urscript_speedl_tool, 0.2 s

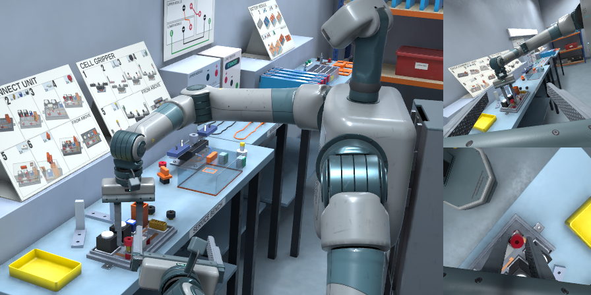R -204 804 1419, 0 100 0, -99 0 -16, 37. L -65 595 1059, -11 7 99, 98 18 10, 128. Base. Camera 868, 2 36 93, 100 -4 0

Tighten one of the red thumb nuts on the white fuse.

speedl(in_tool([0.003, -0.003, -0.001, 0.01, 0.01, -2.05]), a=5) # right
rq_move(182) # right
speedl(in_tool([0.000, 0.000, 0.000, 0.00, 0.00, 0.00]), a=5) # left
rq_move(0) # left
set_base([0.000, 0.000, 0.00])
